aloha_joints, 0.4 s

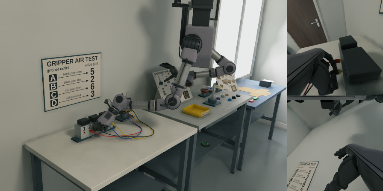R joints -60 6 139 156 -42 -135, 223 -72 304, 82 54 -17, 27 -11 96, 96, tips 15 -12 123, 26 105 124, 5 106 125, -16 106 122, -40 102 103. L joints 8 15 78 -24 -59 92, 526 475 41, 36 -3 -93, -24 -97 -6, 0, tips 12 -36 107, 22 -56 110, 5 -45 63, -12 -43 56, -28 -40 51. Torso joints 577. Base. Camera -8 1887 746, 18 -94 -30, -98 -20 5
[0.131, 0.254, 1.365, -0.414, -1.036, 1.608, 0.00, 0.012, -0.036, 0.107, 0.022, -0.056, 0.110, 0.005, -0.045, 0.063, -0.012, -0.043, 0.056, -0.028, -0.040, 0.051, -1.049, 0.099, 2.425, 2.721, -0.735, -2.364, 1.00, 0.015, -0.012, 0.123, 0.026, 0.105, 0.124, 0.005, 0.106, 0.125, -0.016, 0.106, 0.122, -0.040, 0.102, 0.103, 0.577, 0.000, 0.000, 0.000]

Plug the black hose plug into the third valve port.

[0.160, 0.226, 1.342, -0.437, -1.032, 1.602, 0.00, 0.019, -0.054, 0.097, 0.021, -0.036, 0.095, 0.005, -0.045, 0.063, -0.012, -0.043, 0.056, -0.027, -0.039, 0.051, -1.043, 0.117, 2.423, 2.744, -0.726, -2.381, 1.00, 0.015, -0.012, 0.123, 0.026, 0.105, 0.124, 0.005, 0.106, 0.125, -0.016, 0.106, 0.122, -0.040, 0.102, 0.103, 0.577, 0.000, 0.000, 0.000]
